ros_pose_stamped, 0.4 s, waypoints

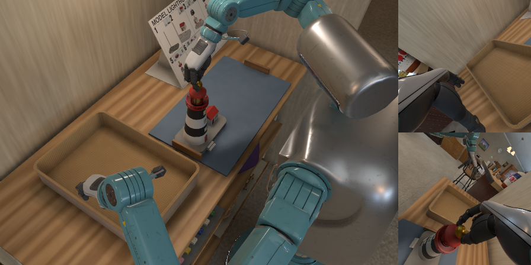R 480 -24 276, -2 -1 -100, 26 97 -1, 1, tips 1 37 124, 29 60 126, 6 44 70. L 443 422 247, 0 0 -100, -100 0 0, 96, tips 15 12 123, 21 -106 124, 4 -106 125. Base. Camera 85 646 975, 32 -56 -77, -84 -53 4
right_pose: {position: {x: 0.4801, y: -0.0240, z: 0.2763}, orientation: {x: -0.130, y: -0.992, z: 0.005, w: 0.009}}
right_gripper: {position: 0.0008}
right_thumb: {thumb_x: 0.0010, thumb_y: 0.0366, thumb_z: 0.1245}
right_index: {index_x: 0.0290, index_y: 0.0605, index_z: 0.1257}
right_middle: {middle_x: 0.0062, middle_y: 0.0443, middle_z: 0.0698}
left_pose: {position: {x: 0.4428, y: 0.4223, z: 0.2468}, orientation: {x: 0.707, y: -0.707, z: 0.000, w: 0.000}}
left_gripper: {position: 0.0960}
left_thumb: {thumb_x: 0.0151, thumb_y: 0.0120, thumb_z: 0.1231}
left_index: {index_x: 0.0212, index_y: -0.1056, index_z: 0.1242}
left_middle: {middle_x: 0.0041, middle_y: -0.1062, middle_z: 0.1253}
base: {forward: 0.0000, left: 0.0000, turn_left: 0.000}

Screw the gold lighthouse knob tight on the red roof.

right_pose: {position: {x: 0.4805, y: -0.0244, z: 0.2763}, orientation: {x: -0.130, y: -0.991, z: 0.006, w: 0.009}}
right_gripper: {position: 0.0000}
right_thumb: {thumb_x: 0.0137, thumb_y: 0.0390, thumb_z: 0.1224}
right_index: {index_x: 0.0199, index_y: 0.0560, index_z: 0.1228}
right_middle: {middle_x: 0.0062, middle_y: 0.0442, middle_z: 0.0690}
left_pose: {position: {x: 0.4429, y: 0.4222, z: 0.2468}, orientation: {x: 0.707, y: -0.707, z: 0.000, w: 0.000}}
base: {forward: -0.0001, left: -0.0002, turn_left: 0.000}
